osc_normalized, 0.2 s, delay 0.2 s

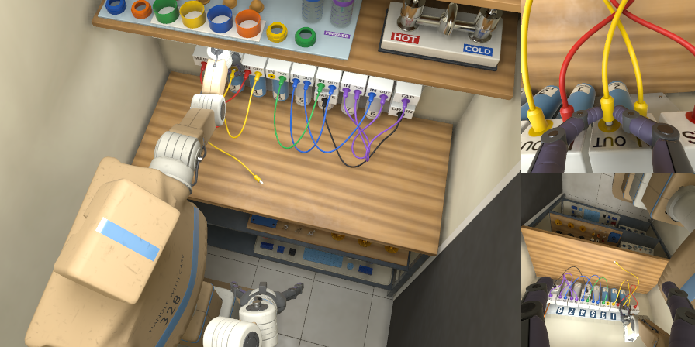R 297 36 536, -10 48 -87, -98 -21 0, 126, tips 0 -74 146, 0 74 147. L -35 822 209, 1 16 -99, -100 5 0, 9, tips 0 13 146, 0 -13 146. Base. Camera 403 -184 1622, -15 41 -90, 97 24 -6

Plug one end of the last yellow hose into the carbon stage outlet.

[-0.001, -0.010, 0.000, 0.000, 0.000, 0.000, -1.00, 0.000, 0.000, 0.000, 0.000, 0.000, 0.000, -0.003, 0.034, 0.004, 0.000, 0.000, 0.000, 1.00, 0.000, -0.041, -0.040, 0.000, 0.050, -0.069, 0.000, 0.000, 0.000]
